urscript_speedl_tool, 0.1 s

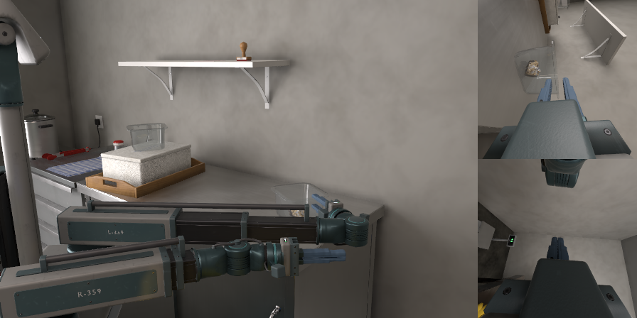R 227 463 913, 100 0 1, 0 -100 0, 0. L 234 462 1281, -28 -1 96, 0 -100 -1, 22. Camera 563, 0 24 97, 100 2 0

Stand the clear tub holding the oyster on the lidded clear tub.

speedl(in_tool([0.000, 0.000, 0.000, 0.00, 0.00, 0.00]), a=5) # right
rq_move(239) # right
speedl(in_tool([0.003, 0.006, 0.084, 0.00, 0.00, 0.00]), a=5) # left
rq_move(184) # left
